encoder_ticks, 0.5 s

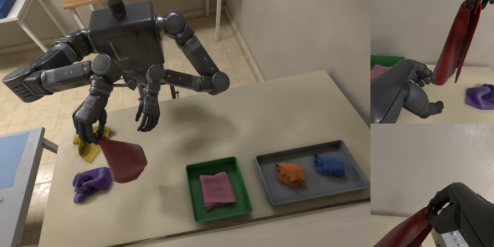R joints 106 19 -85 104 38 -115 94, 533 -84 407, 44 -23 -87, 76 -41 50, 1, tips 15 42 122, 21 59 125, 4 58 125, -12 52 122, -28 54 109. L joints 49 31 -62 139 10 -87 109, 401 -1 242, 32 -64 -70, -94 -28 -17, 47, tips 15 -16 124, 21 -78 125, 4 -78 125, -12 -78 122, -28 -80 110. Torso joints 326. Base. Camera 824 210 910, -50 -2 -87, 14 99 -10
3250,2259,1082,3229,2483,739,3123,1,15,42,122,21,59,125,4,58,125,-12,52,122,-28,54,109,2606,2404,1338,3632,2158,1058,3283,47,15,-16,124,21,-78,125,4,-78,125,-12,-78,122,-28,-80,110,326,0,0,2048

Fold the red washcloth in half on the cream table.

3250,2259,1082,3229,2483,739,3123,0,19,65,110,20,42,118,5,49,121,-12,52,122,-28,54,109,2606,2404,1338,3632,2158,1058,3283,47,15,-16,124,21,-78,125,4,-78,125,-12,-78,122,-28,-81,110,326,0,0,2048
